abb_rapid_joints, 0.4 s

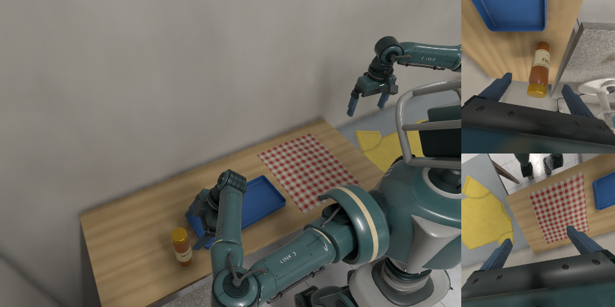R joints 124 31 -96 99 -59 97 -111, 404 -101 323, 0 0 -100, 0 100 0, 110. L joints 63 109 -68 131 -119 94 -69, 265 545 164, 3 57 -82, -100 7 1, 101. Torso joints 463. Base. Camera -221 606 998, 64 -24 -73, -35 -94 -1
T_ROB_R: MoveAbsJ [124.1,30.9,-96.3,99.3,-59.3,96.6,-111.3], vmax, fine, tool0;
T_ROB_R: g_MoveTo 110.0;
T_ROB_L: MoveAbsJ [63.3,109.1,-68.3,131.5,-118.5,94.5,-69.1], vmax, fine, tool0;
T_ROB_L: g_MoveTo 101.4;
Set_torso [463.0];
Set_base [0.0,0.0,0.0];

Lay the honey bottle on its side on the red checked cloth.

T_ROB_L: MoveAbsJ [58.8,110.1,-76.2,124.5,-124.4,81.6,-69.6], vmax, fine, tool0;
T_ROB_L: g_MoveTo 87.4;
Set_base [-0.2,0.1,0.0];
